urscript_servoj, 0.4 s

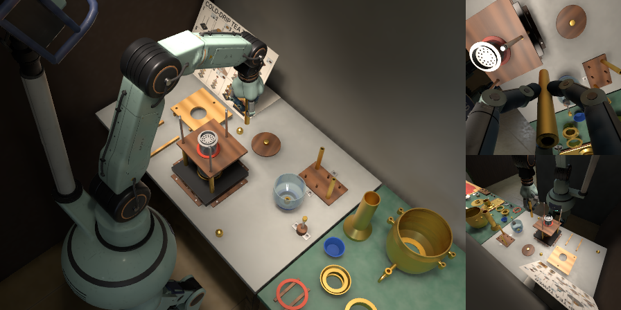R joints 0 13 103 0 57 61, 455 -3 1069, 1 0 -100, 48 -87 1, 10, tips 0 -12 146, 13 6 146, -10 7 145. Torso joints 290. Base. Camera -271 -651 2256, 40 39 -83, 70 -71 1
servoj([0.0042, 0.2242, 1.7996, -0.0034, 0.9862, 1.0621])
rq_move(237)
set_thumb([0.000, -0.012, 0.146])
set_index([0.013, 0.006, 0.146])
set_middle([-0.010, 0.007, 0.145])
set_torso([0.290])
set_base([0.000, 0.000, 0.0000])

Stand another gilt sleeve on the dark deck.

servoj([-0.1294, 0.1284, 1.8137, -0.0190, 1.0771, 1.1006])
rq_move(255)
set_thumb([0.000, 0.005, 0.136])
set_index([-0.010, -0.005, 0.130])
set_middle([0.009, -0.003, 0.132])
